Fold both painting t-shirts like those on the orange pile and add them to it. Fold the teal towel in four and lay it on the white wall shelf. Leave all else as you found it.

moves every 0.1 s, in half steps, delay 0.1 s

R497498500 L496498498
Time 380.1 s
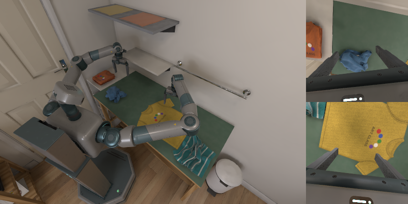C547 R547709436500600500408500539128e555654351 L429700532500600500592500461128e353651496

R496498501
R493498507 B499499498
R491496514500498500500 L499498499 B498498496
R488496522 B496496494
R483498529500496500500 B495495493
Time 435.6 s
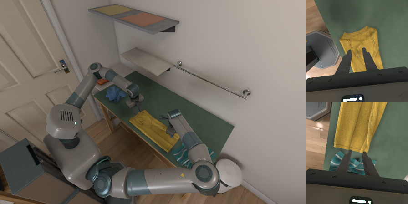C547 R546722378509599511552486584015e555641288 L477722425504600506578493562014e402648464

R544548582487510512485e501520612 L556548509491500505486
R544546582488510514500e499528612 L555546507493500504500
R540544577489510512500 L551546503493500504500
R532542560493506507500 L538544501
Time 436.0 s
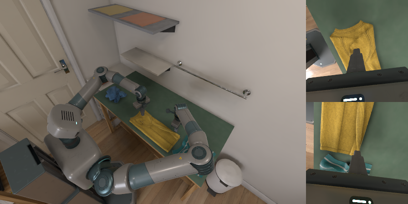C547 R554730392501600501558498581000e555645307 L488731426500600501578499562000e411655462

R522542539 L523544495
R516540523 L512540492
R513536518501500499500 L506538492
R509526510 L503526494
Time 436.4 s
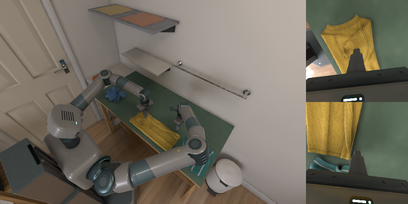C547 R558738397500600500559500581000e555650315 L491738425500600500578500562000e415660461

hold
L499502499
hold
hold
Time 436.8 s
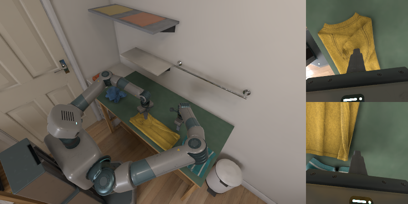C547 R558740398500600500559500581000e555651315 L491740425500600500578500562000e415661461

hold
hold
hold
L499496499
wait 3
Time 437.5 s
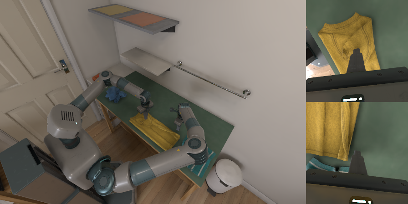C547 R558740398500600500559500581000e555651315 L492740425500600500578500562000e415661461

R494506497 L493502495
R490516492 L488508489
R488524489 L484512485
R488522487 L482512484
R485514484 L482508484
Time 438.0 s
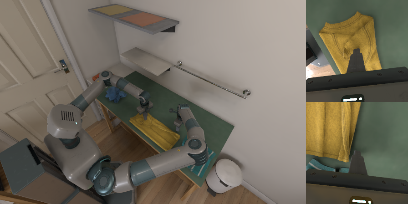C547 R557743397500600500559500581000e556653314 L490742423500600500578500562000e415662462

R481506479 L478504485
R479500473 L477502483
R479498471 L475500485
R479498471 L477500483
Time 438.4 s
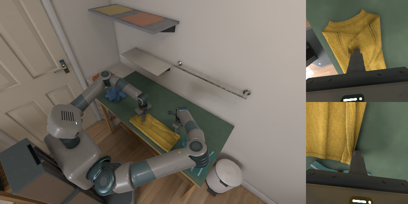C547 R554744393500600500559500581000e557653311 L487743421500600500578500562000e413662462

R477498472e501490483 L478500485
R477498472e501492483 L478500485
R477498472 L475500485
R477498469 L474500483e496496501
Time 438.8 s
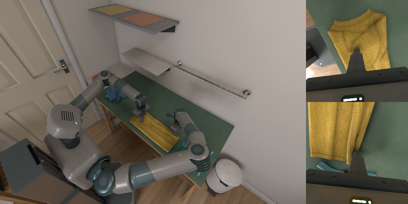C547 R551745388500600500559500581000e557651307 L483743418500600500578500562000e412662463

R478498466 L473500482e496496501
R479498465 L470500481e493492501
R476498465 L470500481e490496504
R476498465 L468500483e490498504
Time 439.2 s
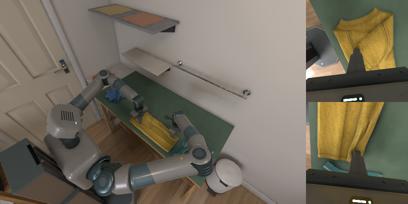C547 R548745383500600500559500581000e558651302 L479743415500600500578500562000e410660464

R476498465 L470498481e493502504
R478498466 L470498481
R477494469500500500513 L471494483500500500513
R477472480500498500500 L479476500500510500500
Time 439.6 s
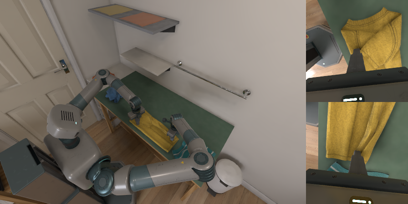C547 R544745377500600500559500581003e558650296 L474743412500600500578500562000e409660464

R475448493500494500512 L488452519500518500526
R471428504500492500500 L494434535500526500500
R471422507499490501513 L495428539500528500512
R473422509499490501500e485460511 L497428538500530500500
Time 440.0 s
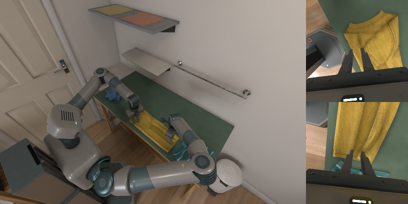C547 R540736376500600501556499583038e557646295 L472735415500600500584500554037e404656466

R474426507499490501500 L498432537500528500500
R481448506 L497452524
R489472502 L498474513
L497492503501502501500
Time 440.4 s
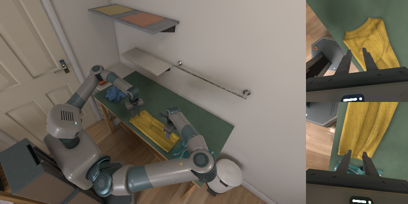C547 R536725377500600500552500585038e555640296 L472725421500600500591500541038e400652466

L499498501
hold
R500498500499502499500 L500498497500502500500
R506500503499514499500 L509500486501508499500
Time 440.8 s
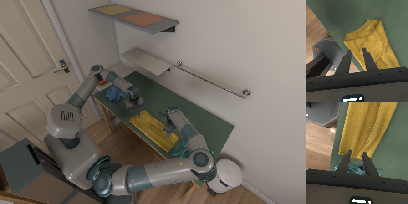C547 R536725377499600500552500585038e555640296 L472725421500600500591500541038e400652466

R514500506497528500503 L521500473501516499503
R519502507496538498500 L530502465504522499500
R521500508494540500500 L535502461504524499500e549494477
R521500508494542500500 L535502461504526499500
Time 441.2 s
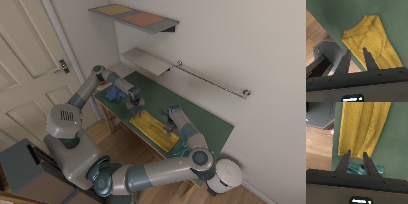C547 R539725378500600498565502576041e554640298 L476725417500600502595500532041e407652463

R519500509494542500500 L533500462503526497500
R521500508496542498500e496494522 L533500462503526497500
R521500511496542498500e496494522 L533500462503524497503
R519500509496542498500e495494524 L533502462504524499500
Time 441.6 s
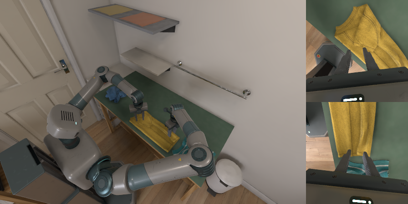C547 R543726380499600495582504557041e554639301 L482726410501600504599498517041e415651459

R519500509494542500503 L532502461506524497500
R521500508494540500500 L535502461506524497500
R521500511496540501500 L535500461503524497500
R519500509496542498500 L535500461503524497500
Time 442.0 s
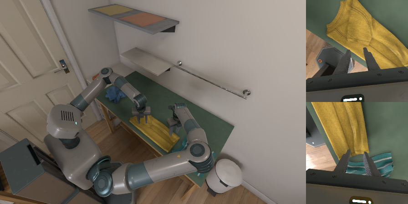C547 R547726381497600492594506535044e553639304 L488726403503600506600497502044e423651454

R519500509496542498500 L532500461503526497500
R519500509496542498500 L533500462504526499503
R519500509494542500503e506522519 L533500462504524499500
R519500509494542500500 L535500461504524499500
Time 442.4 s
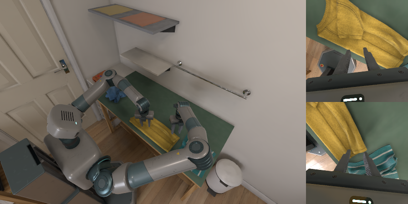C547 R551726383495599490599506510046e553640307 L495727397504600508599497487047e431651448

R519500509494542500500 L535500461503524497500
R521500511496540498500 L532500461503524497500
R518500511496540498500 L532500461503524497500
R518500511494542500500 L533500462504524496500
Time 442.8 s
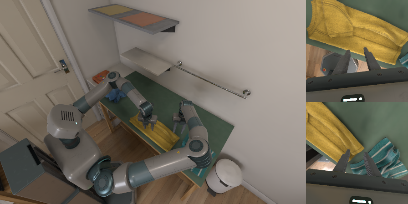C547 R555727385492599489599506485047e553642310 L501727390506599509596496473047e437652443

R517502509494542500500 L536502459504526499500
R508508503496536498500 L542510457504524499500
R494516497497528497500e504516504 L550518454504522499500
R485520495497524497500e507522499 L556522452504520499500
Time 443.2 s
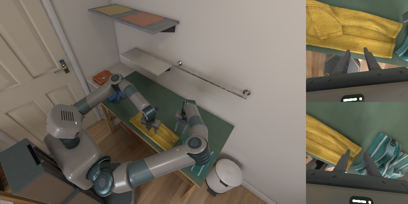C547 R557728386489599488592505462047e553643312 L508728383508599511591497459047e445653435

R481522493497522497500e508524500 L559524449503520500500
R481522493496522498500e507520502 L559522449503520500500
R482524492496522498500e504514504 L558524451504520499500
R482524492497522497500 L558524451504522499500
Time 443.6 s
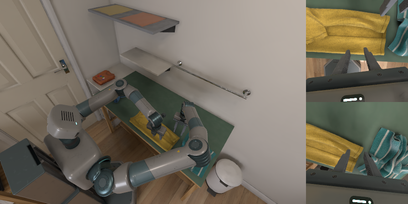C547 R555732385489599487586503449047e555646311 L519732374509599512585498448047e453657425

R482524492497522497500 L558524451504522499500
R481522493497524497500 L558522451503520500500
R482522495496522498500 L555522453504518499500
R486524496499516499500 L538524468501514499500
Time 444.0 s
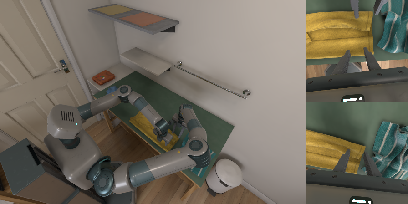C547 R552737384489599487578501438047e555646311 L529737366510599513578500438047e461661413

R493526498 L519526483501508499500
R496528498500502500500 L504528496
R497528500 L499526499
R497526500 L497526500
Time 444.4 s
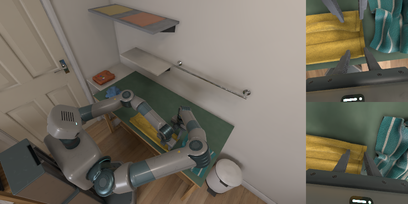C547 R551742384488598487575500434047e555649312 L533742363511599513575501434047e463665410

R497524500 L497526500
R497516500 L497518500
hold
hold
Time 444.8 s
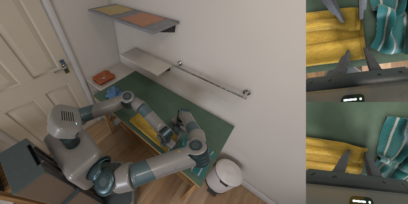C547 R551746384488598487575500434047e556650312 L533746362511599513575500434047e463667410

hold
hold
R499500499500500500492 L497500500500500500493
R499500499500500500490 L497502500500500500490
R497500500500500500492 L497502500500500500492
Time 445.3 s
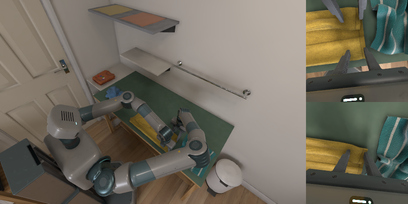C547 R551746383488598487575500434037e556651312 L533746362511599513575500434037e463667410

R497500500
hold
R499500501500500500493 L497500500500500500493
hold
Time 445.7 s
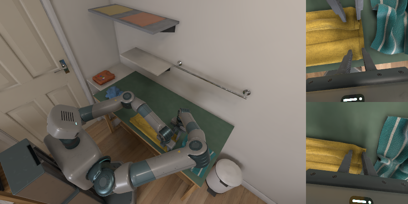C547 R551746383488598487575500434026e556651312 L533746362511599513575500434026e463667410

R497498500500500500493 L497500500500500500492
hold
R499500499500500500493 L497500500501500499493
R499500499
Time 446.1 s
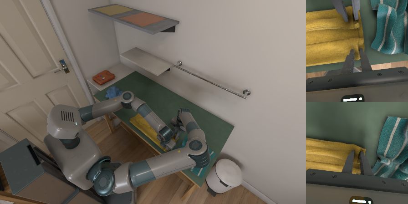C547 R551746384488598487575500434012e556651312 L533746362511599513575500434012e463667410

hold
hold
R497500500500500500494 L499500501500500500494
R497500500500500500494 L497500500500500500494
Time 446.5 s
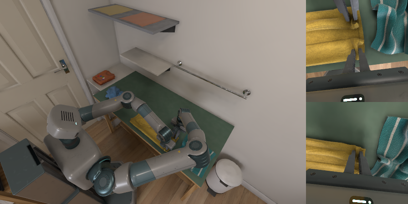C547 R551746384488598487575500434005e556651312 L533746362511598513575500434004e463667410

hold
hold
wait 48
R497486500 L497488500
R496474501 L497474500
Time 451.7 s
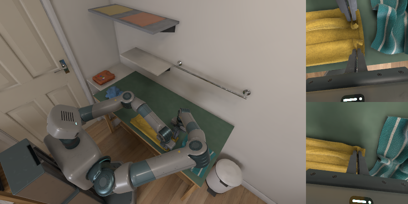C547 R551746384488598487575500434004e556651312 L533746362511598513575500434004e463667410

R496462501 L496464501
R494456503 L494456503
R490444507 L488446508
R482432513e487466509 L482432513
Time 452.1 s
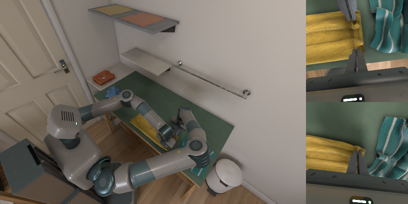C547 R550739384488598487575501434004e555648311 L532739363511598513575500434004e462663411

R478422517 L478422517
R475424517 L476424519
R482446513 L484446512
R491472505 L490472507
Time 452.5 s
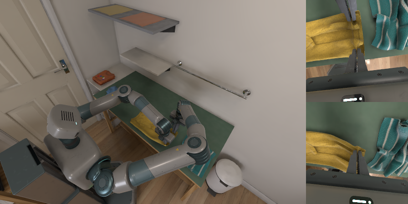C547 R547727387488598487575500434004e552641313 L529727366512598513575500434004e459655414

hold
hold
hold
hold
R482482513499500496500 L484482512499500499500
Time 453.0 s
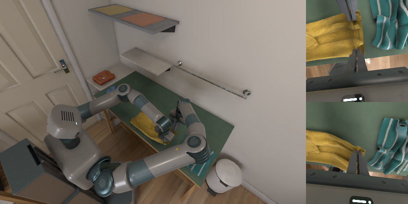C547 R547726387488598487575500434004e552641313 L529726366511598513575500434004e458654414

R472466525497500494500 L472466525496500496500
R461452538495500494500 L460454536495500494500
R458450540495500494500 L457452539495500494500
R458450540495500494500 L458452538496500496500
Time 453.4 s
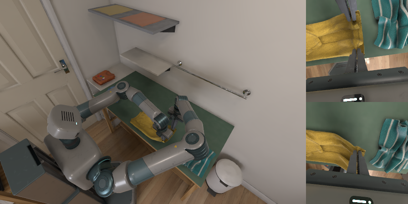C547 R543721392490598485575497434004e549636319 L524721370514598511575497434004e453651423

R460452536496498496500 L460452536494500497500
R460452536496498496500 L460452536494500497500
R458454538496498496500e463472552 L458452538495502494500
R454460542495500494500 L453460540495502494500e448478553
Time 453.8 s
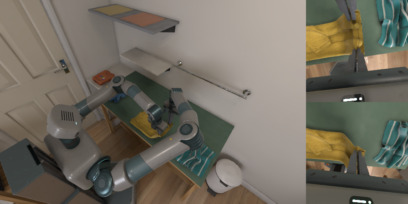C547 R536713398493598482576493435004e543631327 L518713377516598508575493434004e445647432

R450468543495500494500 L448470541e445484555
R448478544496500493500 L445478544496500496500
R447480545497500494500 L447480545496500496500
R447482545496500496500 L447480545495500494500
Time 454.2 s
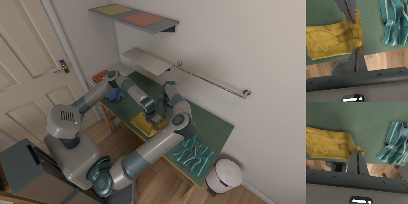C547 R528708406497598479575488435004e536627337 L510708384520598506574489433004e435644441

R445480544496500496500 L447480545
R445480544495498494500 L445480544496500496500
R445482544495498494500 L445482544496500496500
R447496543495498494500 L447496543495500494500
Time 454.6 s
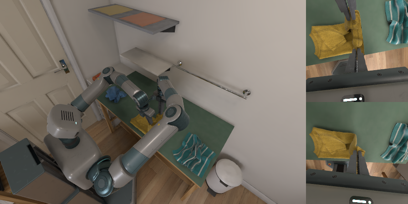C547 R519704414500597476575484436004e528626347 L501705392523597503573485434004e424644451

R447512543496500496500 L448512544493500495500
R450524543497500494500 L450524543494502497500
R451526541497500494500 L451528541496502496500
R450528540496498493500 L450528540496502496500
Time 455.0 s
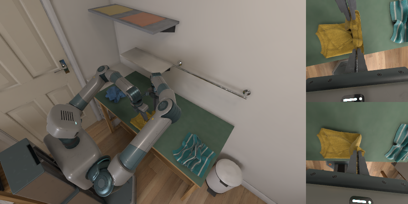C547 R510707421503596474575480437004e521628357 L492707400526597500572480434004e412649460

R450526540495498494500 L448528538496500496500
R448528541495500494500 L448526541496500496500
R451528541496500496500 L450528540496500496500e426534537
R457534536497500494500 L456534535496500496500e429536535
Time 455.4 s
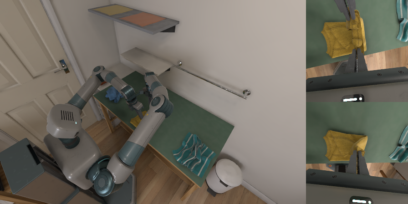C547 R502711429507595471574475438004e513633367 L483712407529596497571476434004e400655467

R463538531497498494500 L462538532496500496500
R467542527497498494500 L467542527496500496500
R466546525496500496500 L467544527496500496500
R467546527496500496500 L466546525495502494500
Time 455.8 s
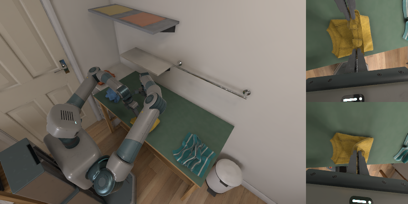C547 R495719435510594468574472439004e506638375 L477719413532594495571472435004e389662471

R466546525495500494500 L466546525495502494500
R467544527496498493500 L466546525495500494500
R468546524497498494500 L469544525496500496500
R472546523497500494500 L472546523496500496500
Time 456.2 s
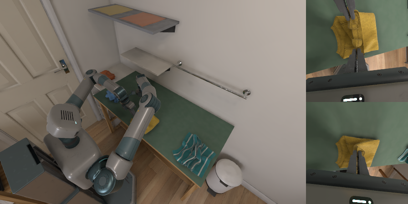C547 R489727440513593465573467440004e498646382 L471727418536593491569467435004e378671475

R473548521496500496500 L473548521496500496500
R475548520496500496500 L475548520496500496500
R475546517e464560532 L475546517e450534505
R482530510500498497500e479546522 L482532510
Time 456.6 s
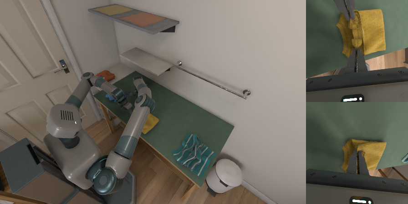C547 R485735444516592463572464441004e491655388 L466735422538592489568464436004e369678476

hold
R499502499501500499500 L499502499500500500500
hold
hold
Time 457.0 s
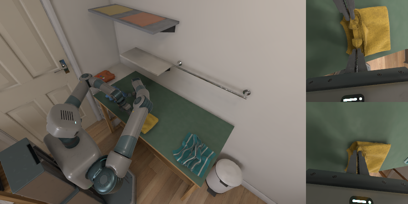C547 R483738445517591463572463441004e490657389 L465739424539592488568463436004e367679476

hold
hold
R504498496 L502498496
hold
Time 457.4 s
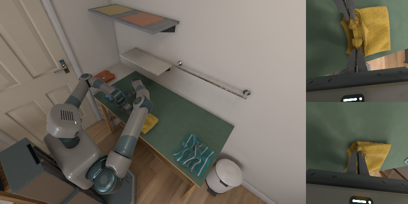C547 R483738445517591463572463441004e490657389 L465739424539591488568463436004e367679476

hold
R502498496
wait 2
R500498497500500500505 L500498497500500500505
hold
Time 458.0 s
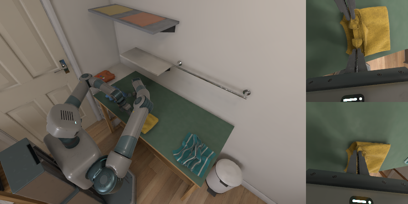C547 R483739445517591463572463441004e491657389 L465739424539591488568463436007e367679476

hold
hold
R500498497500500500509 L500498497500500500509
R499498499 L499498499
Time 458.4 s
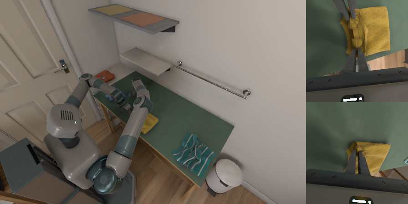C547 R484739445517591463572463441017e490657389 L465739424539591488568463437017e367679476

R499498499500500500509 L499496499500500500509
hold
R497494497 L499494499
R494482500503500503500 L496484501503500503500
